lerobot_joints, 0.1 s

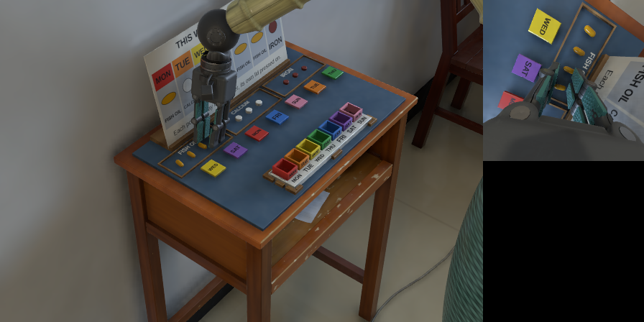R joints 131 9 38 89 -23 -52 -69, 779 58 833, -7 25 -97, 97 25 -1, 25. Torso joints 424. Camera -178 977 1929, 51 -55 -66, -74 -68 -1
{"j1.pos": 130.7, "j2.pos": 9.0, "j3.pos": 37.7, "j4.pos": 89.2, "j5.pos": -23.3, "j6.pos": -52.1, "j7.pos": -69.1, "grip.pos": 23, "t1.pos": 424.0}

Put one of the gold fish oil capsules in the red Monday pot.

{"j1.pos": 130.9, "j2.pos": 9.0, "j3.pos": 37.6, "j4.pos": 89.5, "j5.pos": -23.6, "j6.pos": -51.5, "j7.pos": -69.0, "grip.pos": 17, "t1.pos": 423.9}
